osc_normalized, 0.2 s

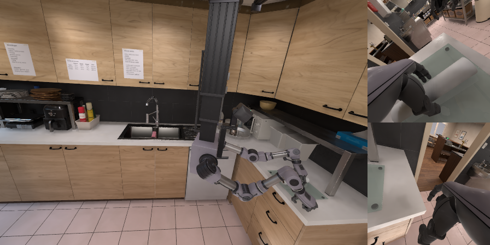R 635 -153 83, 6 25 -97, 94 -35 -3, 39, tips 15 10 116, 24 84 118, 5 43 74, -11 40 66, -27 38 59. L 718 166 34, 0 0 -100, -46 89 0, 65, tips 15 -7 125, 24 -86 125, 5 -86 125, -11 -40 64, -27 -38 57. Base. Camera 97 -1037 825, -25 90 -34, 95 29 7

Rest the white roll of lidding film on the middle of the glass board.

[0.000, 0.000, 0.000, 0.000, 0.000, 0.000, 0.18, 0.000, 0.000, 0.000, 0.000, 0.000, 0.000, 0.000, 0.000, 0.000, 0.000, 0.000, 0.000, 0.000, 0.000, 0.000, 0.000, 0.000, 0.000, 0.000, 0.000, 0.000, -0.37, 0.000, 0.000, 0.000, 0.000, 0.000, 0.000, 0.000, 0.000, 0.000, 0.001, -0.002, 0.006, 0.000, 0.001, 0.008, 0.000, 0.000, 0.000]
